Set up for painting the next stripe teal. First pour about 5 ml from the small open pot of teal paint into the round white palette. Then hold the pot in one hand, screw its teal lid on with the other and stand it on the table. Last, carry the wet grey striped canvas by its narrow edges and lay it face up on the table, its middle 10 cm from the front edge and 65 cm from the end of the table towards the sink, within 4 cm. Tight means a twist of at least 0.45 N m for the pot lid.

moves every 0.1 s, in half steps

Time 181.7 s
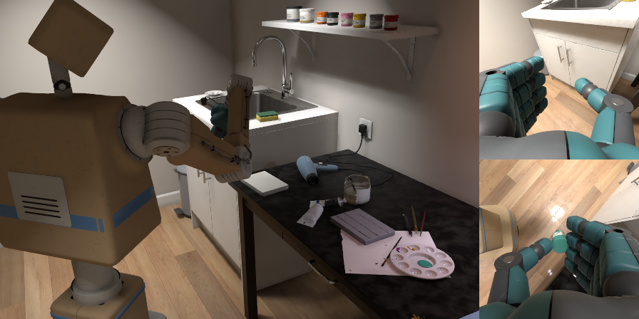C522 R469638630462589526539490591023t500475679i543523683m514523683r486523683l457523683e487624541 L385647673532531590591518462052t500542680i543465683m514465683r486465683l457465683e329657546

R431444522512476509500 L499478493536502491500t500499500
R432444520510476508500 L499478491538504491500t500489498i500503499m500503499r500503499l500503499
R430444519510478508500 L500478489537504493500t500498500i500499500m500499500r500499500l500499500
R429442517510478508500 L500476489535504494500t500497499i500501500m500501500r500501500l500501500
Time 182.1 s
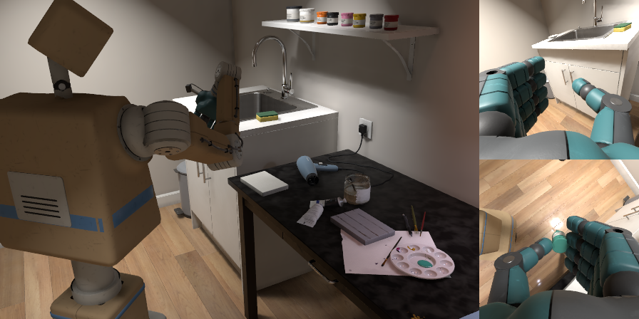C522 R453627635453585524523486596023t500475679i543523683m514523683r486523683l457523683e481617548 L384642672535504594591523465047t500538680i543466683m514466683r486466683l457466683e329660536

R434444515510478506500 L501476487535506494500t500501501i500498501m500498501r500498501l500498501
R444452512509482506500 L501480487530506495500
R454462507507486505500 L498484488524502494500i500499500m500499500r500499500l500499500
R461464506507488505500 L499482491521502496500
